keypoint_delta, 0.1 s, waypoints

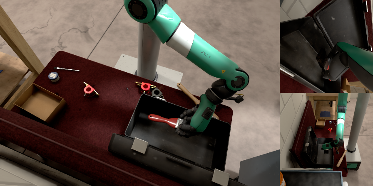R 187 708 251, -45 88 18, -36 1 -93, 27, tips 21 27 153, 22 92 154, 8 56 78. Camera 844, 2 88 48, 100 -2 0

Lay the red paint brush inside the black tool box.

R510540500520514474532513503t502520496i503480496m500500500
